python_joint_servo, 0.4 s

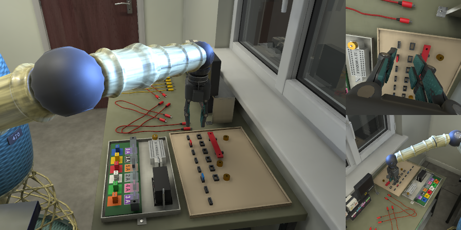R joints 113 3 71 81 -63 -78 -28, 733 226 105, -2 0 -100, 99 17 -1, 39. Torso joints 488. Base. Camera 804 -604 620, -15 84 -51, 98 18 0
arm.servo_j([1.968, 0.046, 1.239, 1.410, -1.104, -1.355, -0.494])
arm.gripper.move(0.039)
torso.move(0.488)
base.move(0.000, 0.000, 0.000)

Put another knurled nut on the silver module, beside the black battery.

arm.servo_j([1.872, -0.082, 1.241, 1.054, -1.122, -1.433, -0.803])
arm.gripper.move(0.044)
torso.move(0.489)
